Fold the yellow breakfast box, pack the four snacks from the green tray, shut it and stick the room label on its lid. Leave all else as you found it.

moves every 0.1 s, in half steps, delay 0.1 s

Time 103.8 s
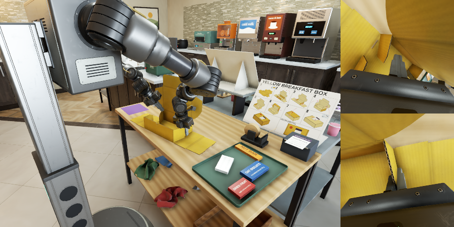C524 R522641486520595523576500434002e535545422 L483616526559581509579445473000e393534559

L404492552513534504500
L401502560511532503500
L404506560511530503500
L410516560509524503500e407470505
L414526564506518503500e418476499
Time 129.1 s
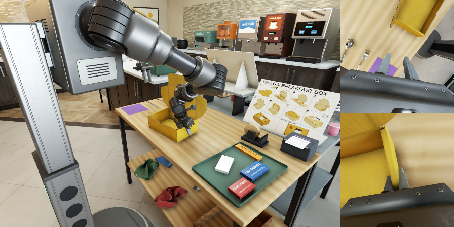C524 R525636483531591529569500428009e540543418 L461579555517597483447494416034e392490567

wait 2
R500498500e503500506 Le500500500
Re506506506 Le499504499
Re507512504 L500498500e496510499
Re509518503 Le496514499
Re510520504 Le494516497
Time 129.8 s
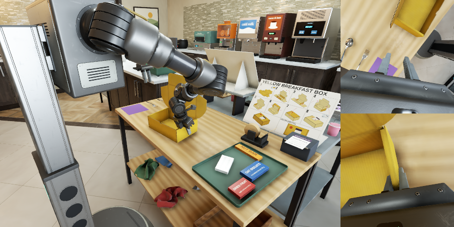C524 R525636483531591529569500428009e541544418 L461579555517597483447494415034e391491567

Re510522504 Le494518497
Re509520505 Le494518497
Re507520507 Le496516496
Re507520507 Le497516497
R500500500e506516506 L500500500e497516497
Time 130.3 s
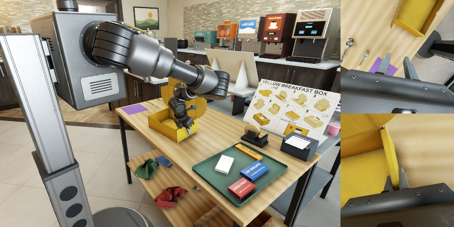C524 R525636483531591529569500428009e544550419 L461579555517597483447494415034e390496566

Re503512506 Le497512497
Re503510506 L500502500e499510499
R500502500
R500502500
hold
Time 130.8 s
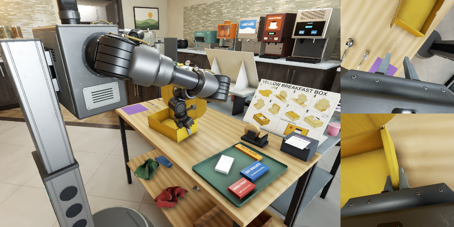C524 R525636483531591529569500428009e544552420 L461579555517597483447494415034e390498566

hold
hold
R500500500500500500531
hold
hold
hold
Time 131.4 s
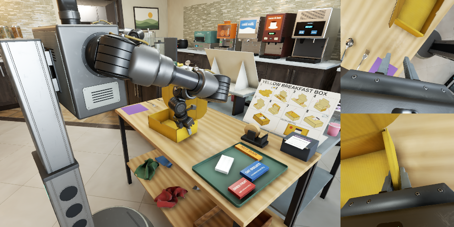C524 R525636483530591529569500428030e544552420 L461579555517597483447494415034e390498566

hold
hold
R500496500
R500462500
R500420503e513428527
R504400498e519392532
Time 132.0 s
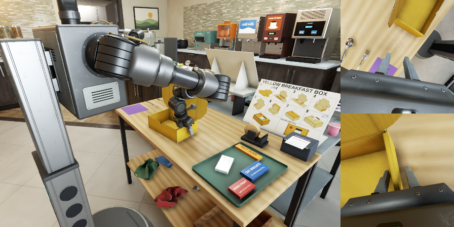C524 R525634483531591529569500428040e545550420 L462579555517597483447494415034e390498566

R511404488497502500518e520380525
R525430463496502502500e527396492 L499500499
R540454438496504504536e533420457
R553476415494504506500e540456420
R559488409495504509528e544476396
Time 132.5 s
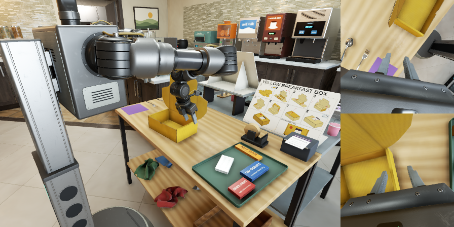C524 R531614475530591527568500427067e553524417 L461580555517597483447494415034e390498566

R563498405493504507500
R564500409494504506500
R567504412494504506500
R570508415496506507500
R571512416494506506500
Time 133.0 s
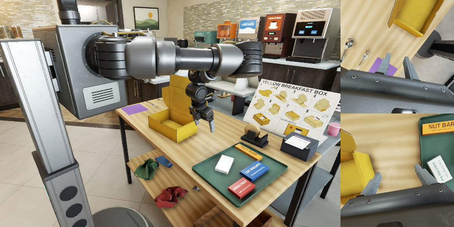C524 R547613452525594522565500424088e560523387 L461580555517597483447494415034e390498566

R573514415494504506500
R573512418494504506500e496494405
R573512418493504507500e494492414
R573512420494504506500e490496424
R573514418496504507500e487498427
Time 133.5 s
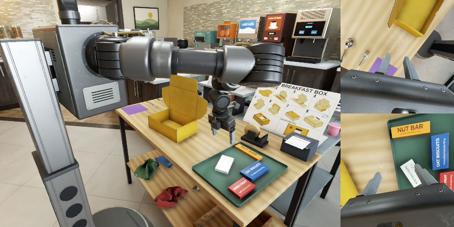C524 R565617431520597516562500422088e559522364 L461580554517597483447494415034e390498566

R573514418496504507500
R573514418494504506500
R574512419494504506500
R569512422494504506500
R548508446
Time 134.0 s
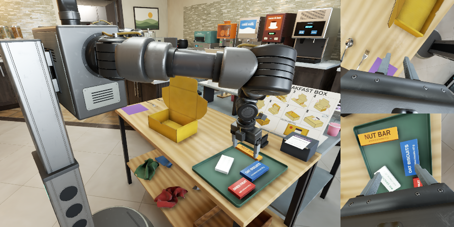C524 R584620411515598512560500420088e556522351 L461579554517597483447494415034e390498566

hold
R503500497
L499500501
hold
R501512501500502500496
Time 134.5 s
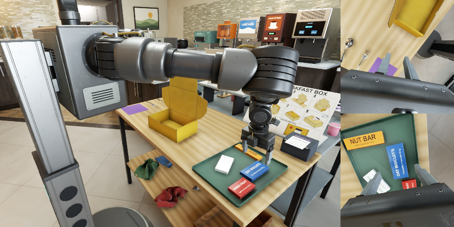C524 R588621406514598511559500419088e556523350 L461579555517597483447494415034e390498566

R506536503
R509556503
R509562503
R507556504499500499496
R504544501
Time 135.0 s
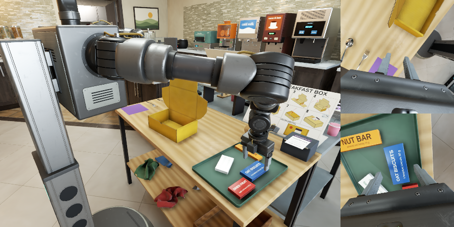C524 R590632406514598510558500419080e557529355 L462579555517597483447494415034e390498566

R500532500500500500496e503510517
R499526499e502508513
R500520500500500500496
hold
R500504500
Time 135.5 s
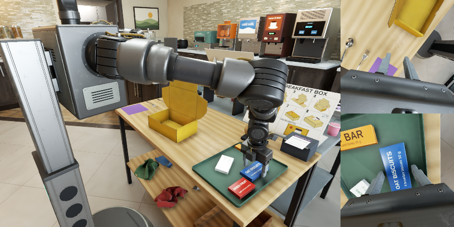C524 R590639406514599510558500419072e557531358 L461579555517597483447494415034e390498566

hold
R499500499500500500496
hold
R500500500500500500496
hold
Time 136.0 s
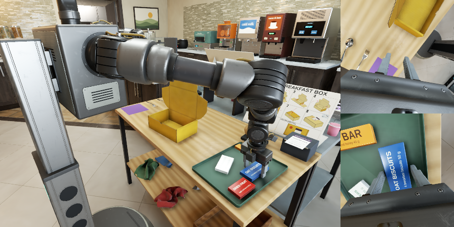C524 R590640406514599510558500419064e557531358 L461579555517597483447494415034e390498566

R500500500500500500496
hold
R500498500500500500496
hold
R500500500500500500496
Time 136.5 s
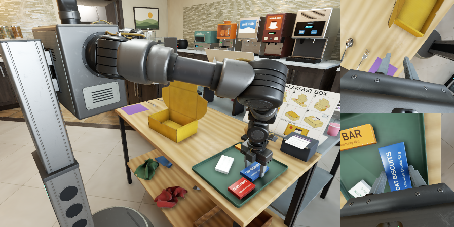C524 R590640406514599510558500419057e557531358 L461579555517597483447494415034e390498566

hold
hold
hold
R497460503
R492424509503500500500
R472418529
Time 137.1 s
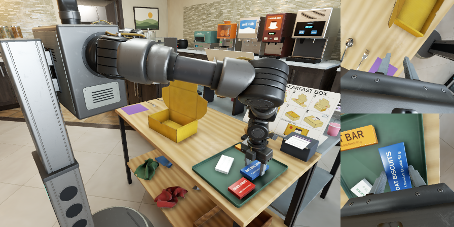C524 R589633407514598510558500419057e557528355 L462580555517597483447494415034e390498566

R450444549500498500500
R435464568
R430474574
R427478577500498500500e513488556
R424478577500496500500e511492563
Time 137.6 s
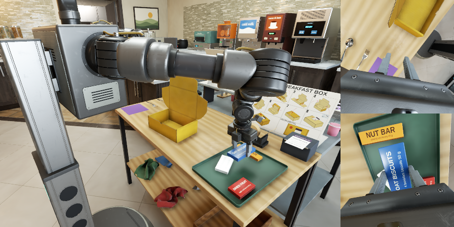C524 R574623423515598511559500420057e559524362 L462580555517597483447494415034e390498566

R425476575e510494568
R424476574500496503500e507492573
R424478577
R426478578500496500500
R426478578500496500500
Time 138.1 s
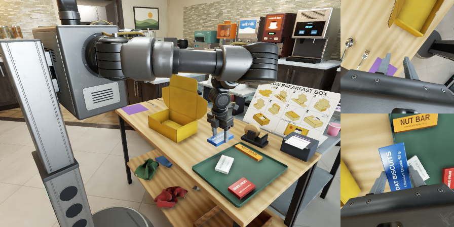C524 R555617442514598511562500421057e561522381 L462579555517597483447494415034e390498566

R424480577500496500500
R425484575
R427486577500496500500
R427490580e473492607
R427494582500496500500e465480613
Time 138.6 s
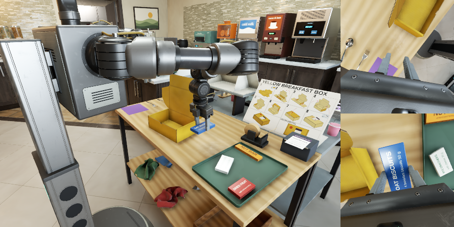C524 R539613459514598512564500423057e558522401 L461579555517597483447494415034e390498566

R428498581e459478610
R429500584500496500500e454490603
R428504581e450502596
R429502584501496501500
R430502582
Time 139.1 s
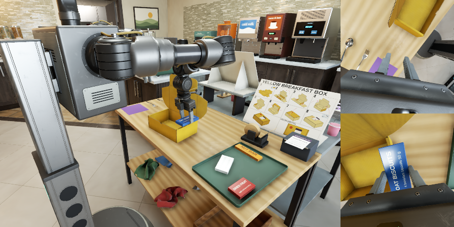C524 R519614482513598511566500425057e545520432 L461580555517597483447494415034e389498566

R429504584500496500500
R428504581
R430502582501496499500
R429502584
R435502577
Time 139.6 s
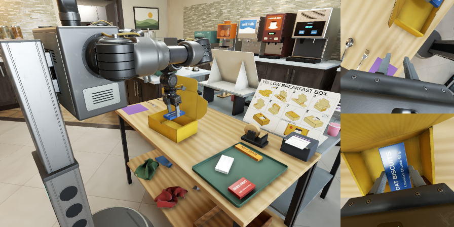C524 R501615503513598512568500427057e527523452 L461579555517597483447494415034e389498566

R457502548501498501500
R482500519
hold
hold
hold
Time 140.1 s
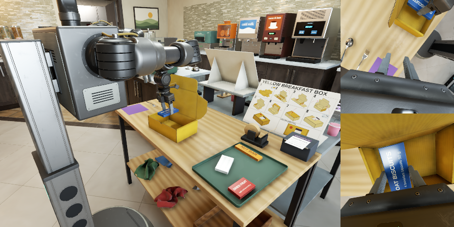C524 R496615509512598513569501427057e521523457 L462579554517597483447494415034e389498566

hold
R500530500499500499500
R501562499
R501580499e483550503
R501578501e483546503
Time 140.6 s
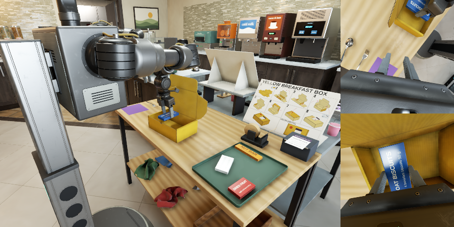C524 R496625509513599511569500427057e519530457 L461579555517597483447494415034e389498566

R500570500
R500564497
R500544500
R501534499500500500514
R500518500
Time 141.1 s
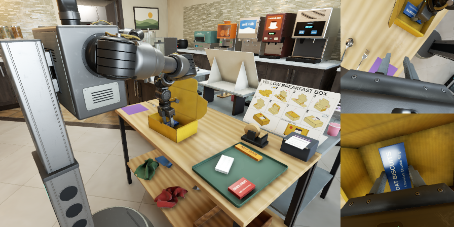C524 R496639509513598512569500428057e515539457 L461579555517597483447494415034e390498566

hold
hold
hold
hold
R498458496
R498416493
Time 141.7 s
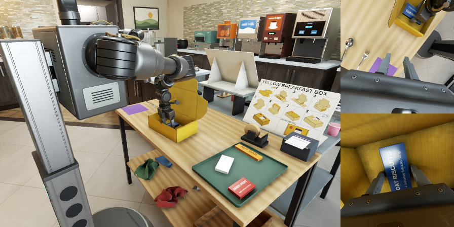C524 R496640509513599512569500427071e516538457 L461579555517597483447494415034e390498566

R500392492
R504400487
R516418474500498500500
R532440458500496500504
R549468439499494501500
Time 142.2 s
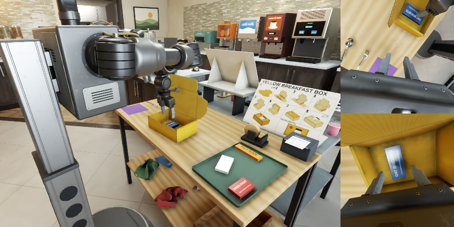C524 R498617505513598513569500428071e525523453 L461579555517597483447494415034e389498566

R563486428499492501504
R569498419500490500500e572484427
R567500418500490500500
R567498418500490500500
R567498418499490501505
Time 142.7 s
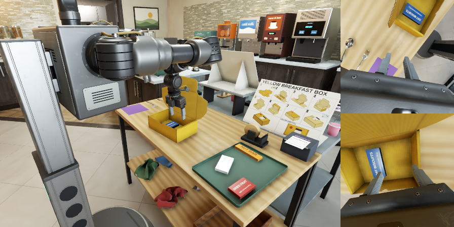C524 R512614489512598514574500433077e540520439 L462579555517597483447494416034e390498566

R569498419497490500500
R570500418499490499500
R567500418500490500500
R566502416500490500504
R564504415500490500500e534492394
